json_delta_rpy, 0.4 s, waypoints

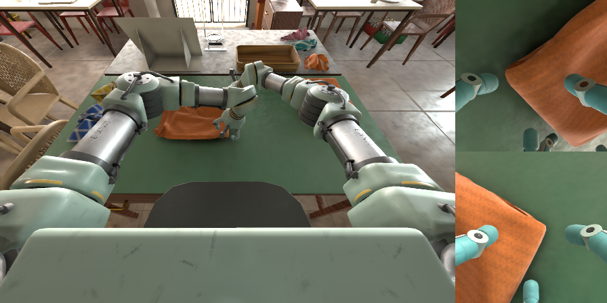R 717 -1 844, 34 43 -84, 5 -90 -44, 75, tips 0 -46 147, 40 23 147, -39 22 147. L 551 -2 839, 31 22 -93, -5 98 21, 75, tips 0 46 146, 39 -23 147, -39 -23 147. Base. Head 0 58. Camera 97 -1 1371, 53 0 -85, 0 -100 0

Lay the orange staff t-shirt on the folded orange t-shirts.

{"right": {"position": {"x": -0.9, "y": 0.5, "z": -7.6}, "rotation": {"roll": 0.0, "pitch": 0.1, "yaw": 0.0}, "thumb": {"thumb_x": 0.0, "thumb_y": 0.2, "thumb_z": 0.0}, "index": {"index_x": 0.4, "index_y": 0.1, "index_z": 0.0}, "middle": {"middle_x": 0.3, "middle_y": 0.4, "middle_z": 0.1}}, "left": {"position": {"x": -0.4, "y": 0.4, "z": -6.8}, "thumb": {"thumb_x": 0.0, "thumb_y": 0.4, "thumb_z": 0.0}, "index": {"index_x": 0.4, "index_y": -0.1, "index_z": 0.0}, "middle": {"middle_x": 0.1, "middle_y": 0.3, "middle_z": 0.1}}, "base": {"forward": 0.0, "left": -0.1, "turn_left": 0.0}, "head": {"pan": -0.2, "tilt": -0.1}}
